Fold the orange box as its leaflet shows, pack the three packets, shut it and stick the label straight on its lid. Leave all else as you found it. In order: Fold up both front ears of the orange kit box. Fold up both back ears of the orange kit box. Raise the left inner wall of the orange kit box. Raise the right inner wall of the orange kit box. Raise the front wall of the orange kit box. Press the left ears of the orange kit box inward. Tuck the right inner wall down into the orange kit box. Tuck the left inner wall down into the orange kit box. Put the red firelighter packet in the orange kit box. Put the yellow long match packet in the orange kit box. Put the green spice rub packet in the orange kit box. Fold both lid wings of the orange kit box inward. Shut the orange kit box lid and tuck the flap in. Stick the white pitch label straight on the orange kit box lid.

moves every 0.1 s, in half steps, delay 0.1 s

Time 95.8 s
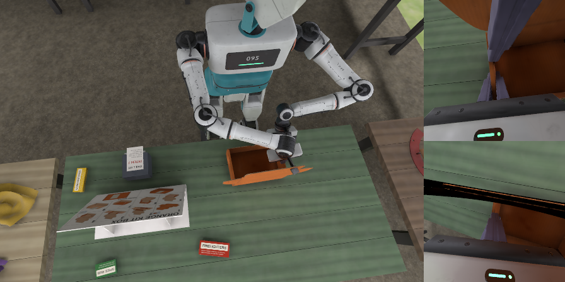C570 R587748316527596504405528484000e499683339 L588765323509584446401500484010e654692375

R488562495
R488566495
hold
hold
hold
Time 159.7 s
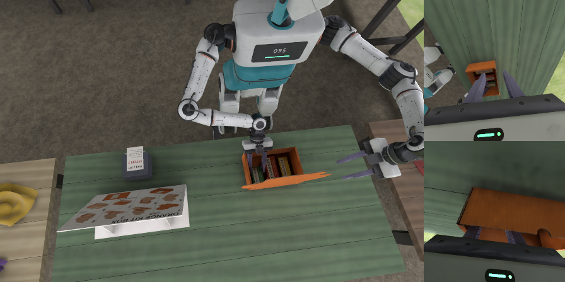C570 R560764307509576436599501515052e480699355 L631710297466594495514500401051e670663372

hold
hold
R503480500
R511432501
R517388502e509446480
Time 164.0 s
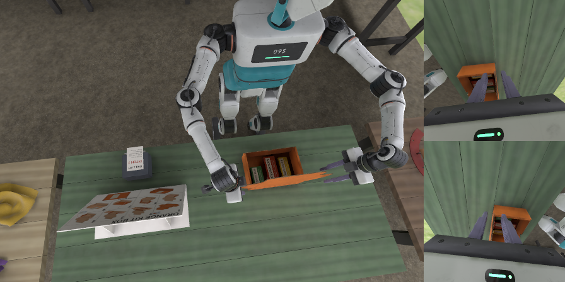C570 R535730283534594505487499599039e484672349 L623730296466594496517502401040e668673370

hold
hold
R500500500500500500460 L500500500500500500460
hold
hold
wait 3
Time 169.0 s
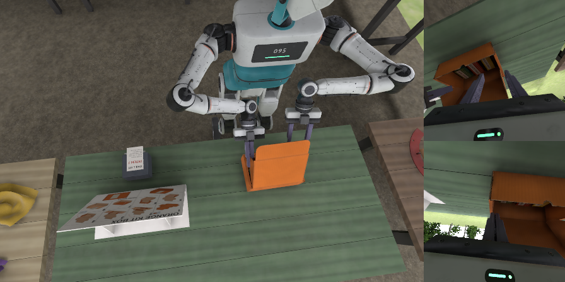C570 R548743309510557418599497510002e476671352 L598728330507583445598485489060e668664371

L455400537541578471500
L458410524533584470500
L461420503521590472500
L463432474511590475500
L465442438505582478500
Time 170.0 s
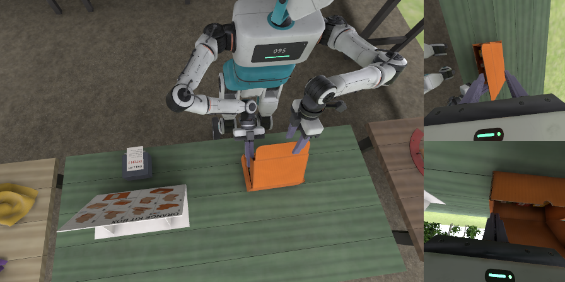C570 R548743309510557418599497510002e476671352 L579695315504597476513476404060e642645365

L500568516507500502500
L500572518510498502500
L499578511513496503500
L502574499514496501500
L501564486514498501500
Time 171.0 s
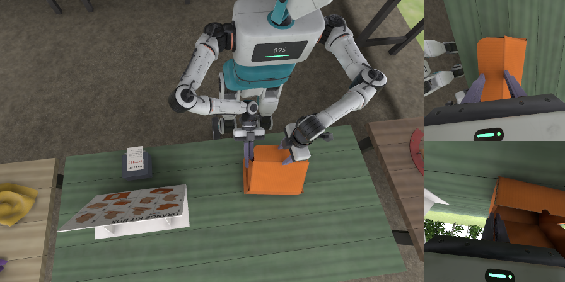C570 R547745308505556418600500507005e478672351 L578719314500600498513498401056e637660360

L507552489
hold
R509486505499492493512 L507552489506500501486
hold
hold
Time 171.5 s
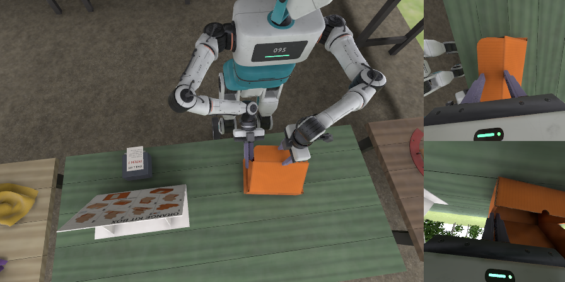C570 R547745308506556418600500507005e477672351 L578719314500600498513498401056e637660360

R510482502499494496500
hold
hold
R499500511506504501500
R497498531516516510500
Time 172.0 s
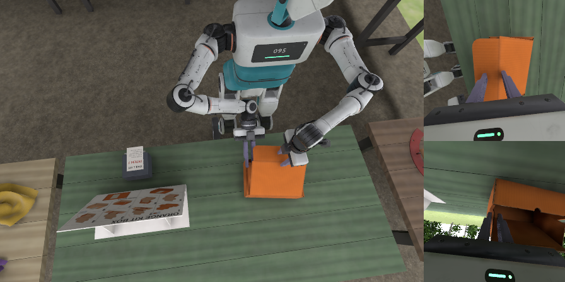C570 R548743309508556418600498509016e476671352 L579725312500600501513501401042e637663359

R492498550537510519500
R480502561560488526500
R457498548565472529500 L501508486486506499500
R432488512550462526500 L499518462462524495500
R413480470530456524500e412466557 L499528464449528495500
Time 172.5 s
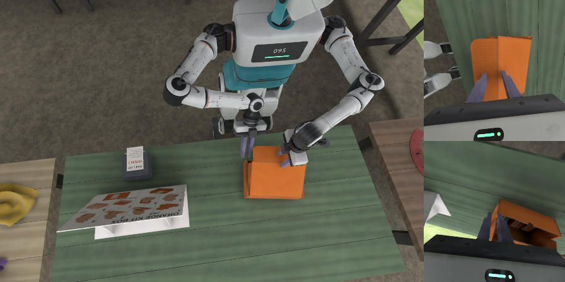C570 R541742321498585448597514520016e473662354 L578726310500600494509494401042e638663360

R400472442510450525500e414476563 L499534498452516498500
R400466429499442530500e432482559 L500538528459504500500
R405462426491434536500e444486554 L502540540462500501500
R423468439490442532500 L501540538463500499500
R460484468494468518500 L501542536463500499500
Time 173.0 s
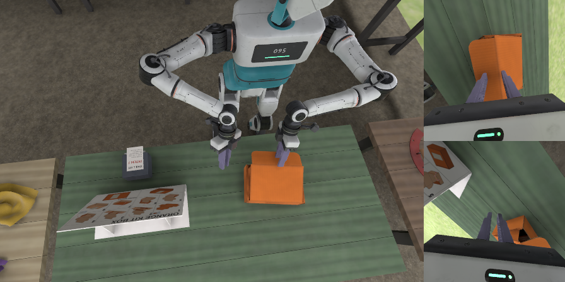C570 R515733304499587451568536564016e453655370 L579735313499588453498453412042e651664362

L500534528470500501500
L499516514
L500504503
hold
hold
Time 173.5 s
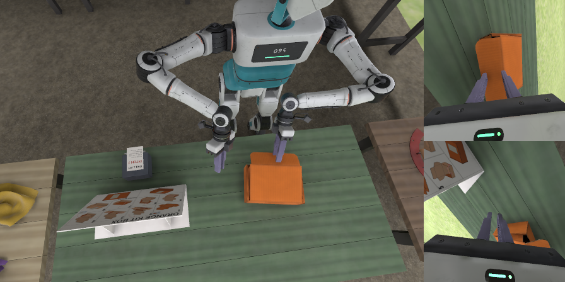C570 R513732302499587450560540569016e450655373 L579741318499579439499439421042e652668363

hold
hold
hold
R500502500
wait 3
R500500500500500500534 L509480521492504499528
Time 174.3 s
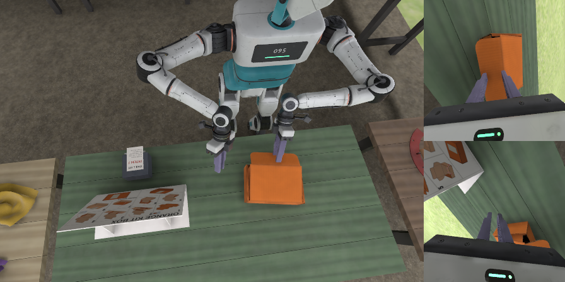C570 R513732302499587450560540569016e450655373 L579741318499579439499439421042e652668363

L520466540484506500500
L526496541483502501500
L523538525486500501500
L517554496490500500500
L510546468494500499500e499522498
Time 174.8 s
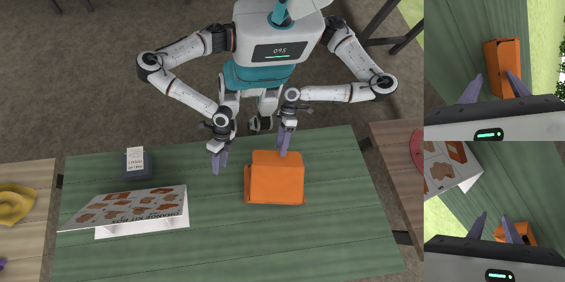C570 R513732302499587450560540569050e450655373 L583742325496571430497430429070e657670364

L504530455
L500510456
L500472472
R503500503499502498500 L500436487500500500500
R510504512495516491500 L499420493497500500500
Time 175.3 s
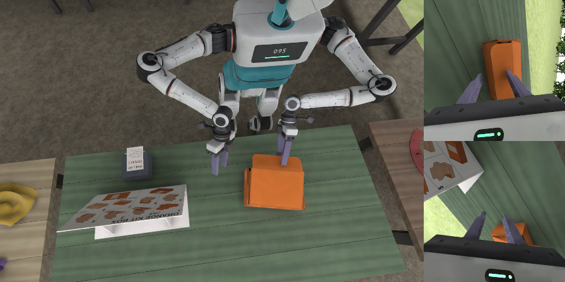C570 R513732302499587450560540569050e450655373 L584742316497570428497428431070e657671364

R521510522490530482500 L500420490
R526514525488536476500 L498420481497500500500e504454507
R524514526488538476500 L498422473496500501500e502454509
R523514528488538476500 L499426467494500499500e502458509
R526514528488536476500 L499428462494500499500
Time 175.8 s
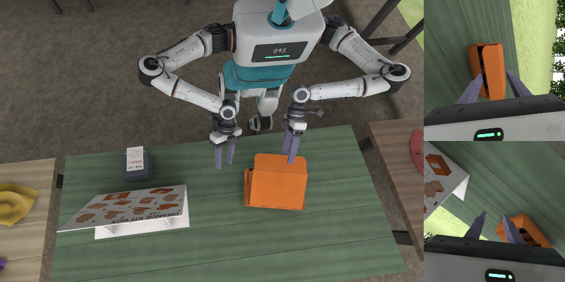C570 R518735308498582442584533544050e451658371 L584721311496567426497426433070e659659367

R530514524487534475500 L498436460496500501500
R534516519483534473500 L499446462496500501500
R538518515480534473500 L500458466
R537516513480530475500 L498470473
R523508509487518485500 L499486486
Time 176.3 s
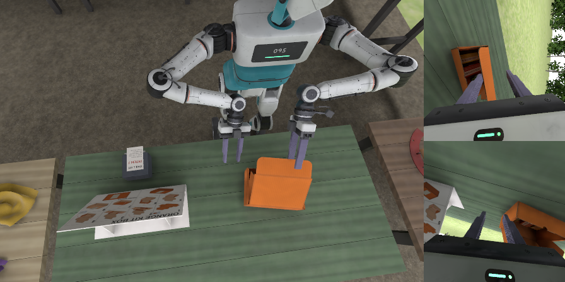C570 R528739314497572431598515511050e457666364 L584706302496565424497424435070e659652368

R508502504
hold
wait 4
R499500498
hold
hold
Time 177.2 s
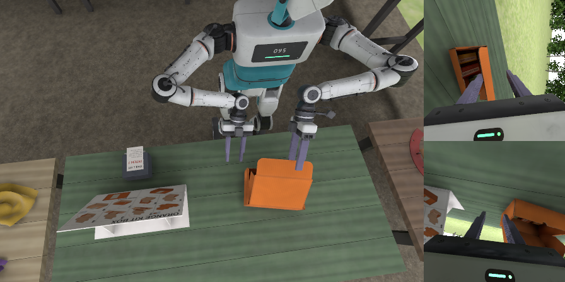C570 R529740315496569428599511505050e461669361 L583705301496565424497424435070e659651368

hold
L509514495492502499460
L516526492484504500460
R500500500 L518534493483504501460
L515530493484504503500
L509518495490504500460
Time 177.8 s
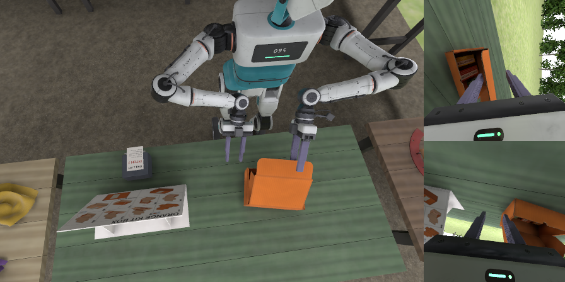C570 R529740315496569428599511505050e460669361 L586709299494558418496418442056e662656369

L502506499497502500466
L500500500
R501500502 L500502503
R507502505499498498500 L500502516500496500500
R515504509495496497500e506502495 L501500530502494499500
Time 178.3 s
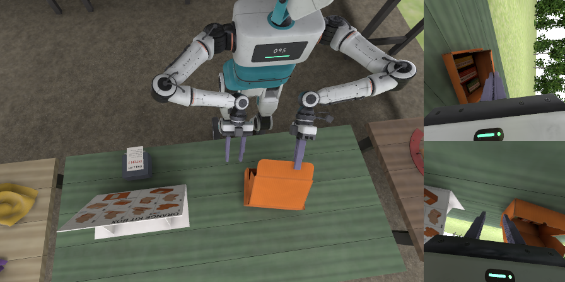C570 R529740315496569428599511505050e460669361 L587712299493554416496416446002e664658369

R523506515492494496500 L501498546503490500500e489488496
R531506519491494495500 L503498557503488500500e482484494
R538506521488494495500 L501498564502488499500
R543508521486494493500e535522476 L502498566503486500500
R549508519487494490500e561490467 L503496557503488500500
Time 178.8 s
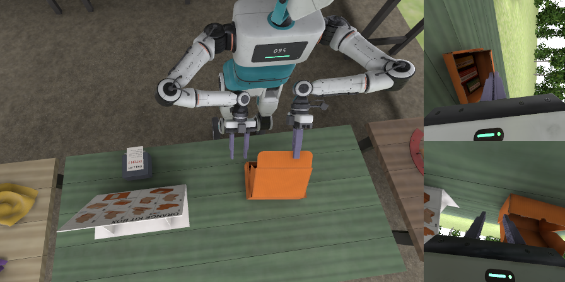C570 R536741318503564423599507509050e465673358 L588712312501555416501416445002e660656368

R548508515487496490500e595454458 L503496547503490500500
R542506504488500492500e602450463 L502498534502494499500
R536506493491504495500e585472474 L502500522500496500500
R525504471496504495500e544486490 L499500508
R515500452499504496500
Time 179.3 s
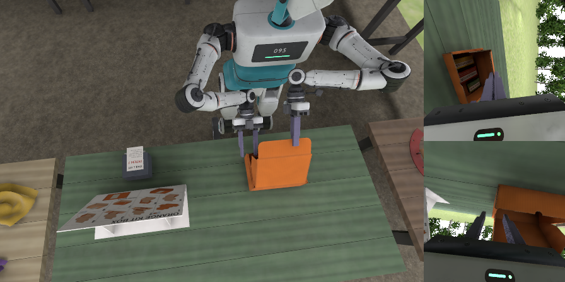C570 R548743321509553416599501511050e487666348 L589711323508556417506417444002e655655366

R508498450500504497500 L498500501
R506500464500502497500
R505498481
hold
hold
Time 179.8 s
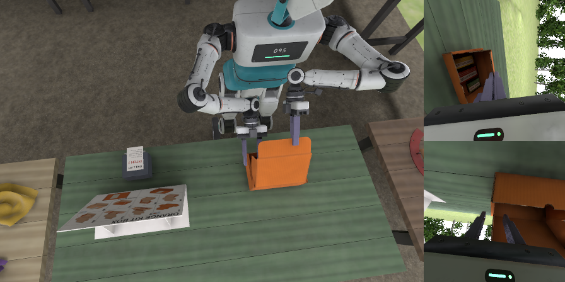C570 R551743310508553415600498508050e487665348 L589711323509556417506417445002e655655365

hold
hold
R500500500500500500460 L500500500502500499512
R500500500500500500460
R500500500500500500460
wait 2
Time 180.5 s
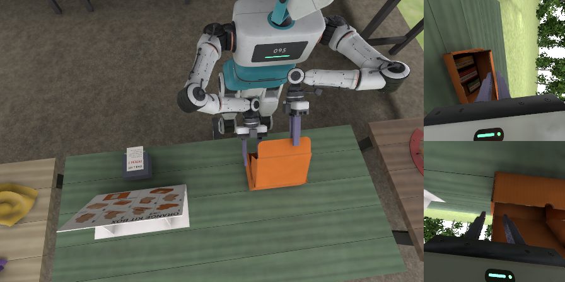C570 R551743310508553415600498508050e487665348 L589711323509556418506417444014e655655365

R500500500500500500470
hold
hold
L500498503
L497486521e494482502
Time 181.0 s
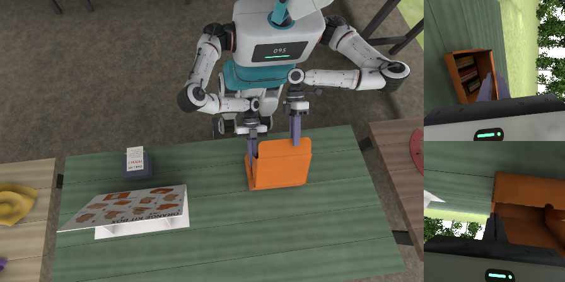C570 R551743310508553415600498509002e487665349 L589711323509556418506417444014e655655365

L493470542501500502500e484454508
L491462555508500501500e485440513
L488460549520498502500e491434520
L487454513537496503500e512450527
L484450472551498505500
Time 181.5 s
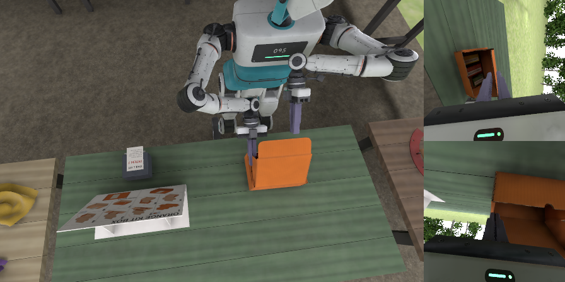C570 R551743310508553415600498508002e487665349 L587702334509564424507423436014e652643368

L480472438556500508500
L478502423555500509500
L476530421550500508500
L477544428546502506500
L484542456532502504500
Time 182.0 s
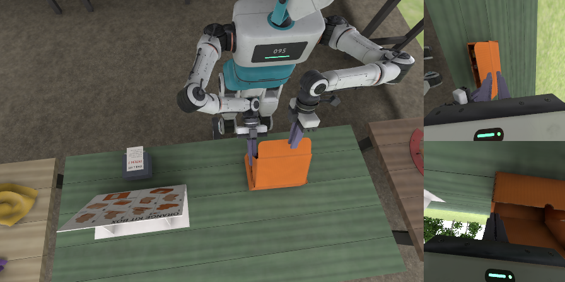C570 R551743310508553415600498508002e487665349 L581700317504594465511465407014e650645367

L494528487515500503500
L501514502
L501506502500500500500
hold
hold
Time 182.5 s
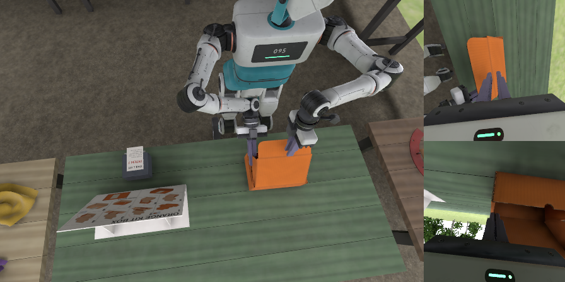C570 R551743310508553415600498508002e487665349 L579705313502597476511476404014e644650364

L500500500499500498540
L500500500500500500540
L500500500500500500540
L502500499500500500540
L500500500500500500523
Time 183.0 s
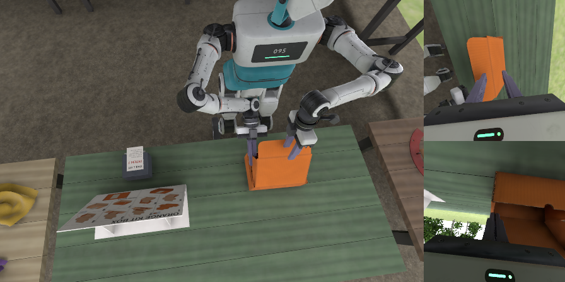C570 R551743310508553415600498508002e487665349 L579705313503597476511476404056e644650364

L500500500
hold
L498508501500502500500
L498516504500504500500
L499524508503504500500
L499530511507502499500
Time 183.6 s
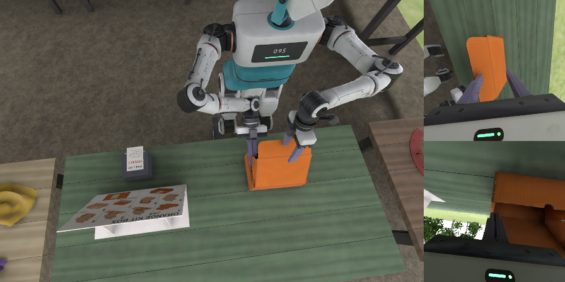C570 R551743310508553415600498508002e487665349 L579707314502597476510476403068e644651363

L500538510513500500500
L501542507517500502500
L501542502517500502500
L502540499517500502500
L500528497511500501500
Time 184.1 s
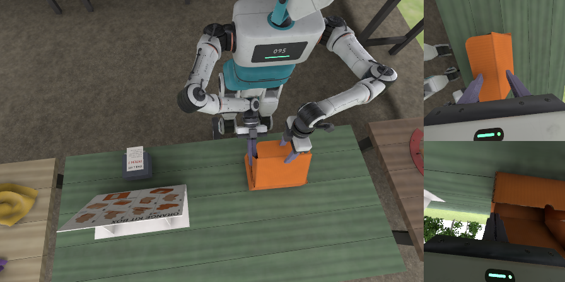C570 R551743310508552415600499508002e487665348 L579716316501599488509488401068e643657362

hold
L502506499
hold
L502506499500500500492
L501512502506500501500
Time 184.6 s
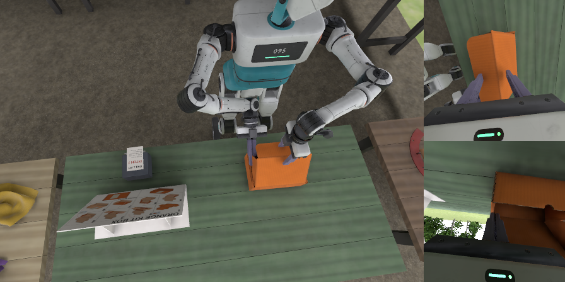C570 R551743310508552415600498508002e487665348 L579719315500600493510493401068e641659361

L500520503511500501500
L502526499513500500500
L502528490511500501500
L501526486
L502524483497500500500
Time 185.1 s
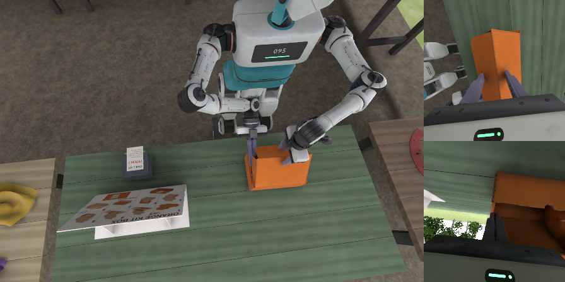C570 R551743310508552415600499508002e487665348 L579723315499600503510503401061e638662360

L503522482492500499500
L503518482489500499500
L503510487490500498500
L501504492
hold
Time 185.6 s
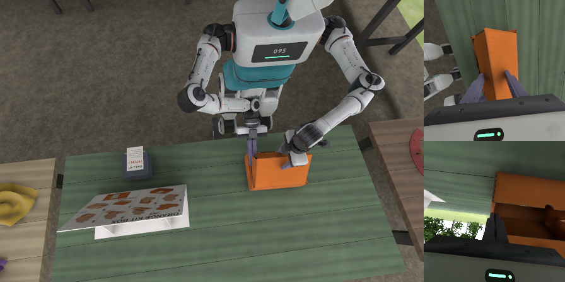C570 R551743310508553415600499508002e487665348 L579726312500600498509498400061e638663360

hold
L500502497493500501483
L500500497487500500500
L502500499486500499500
L502500499487500497500
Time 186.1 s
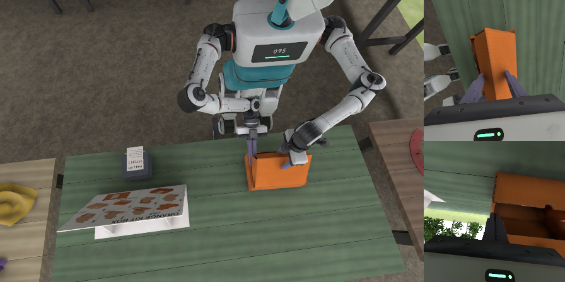C570 R551743310507553415600499508002e487665349 L579726312500600494509494401060e640663360

L502502499492500499500
hold
L500500500
hold
hold
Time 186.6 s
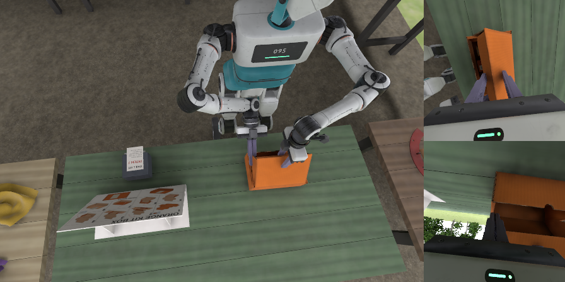C570 R551743310508553416600499508002e487665349 L579726311501599488509488401046e642662360

hold
R500500500500502500514
hold
hold
R497500500500500500500
hold
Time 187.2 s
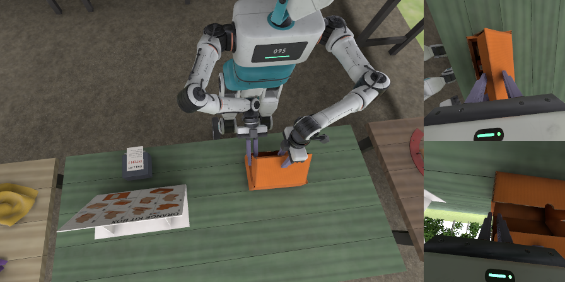C570 R551743310507553415600498508016e487665348 L579726311501599488509488401046e642662360

hold
R500500518507498502500e504490502
R496498552516496507500e500474503
R487496566529494513500
R471496555541492515500
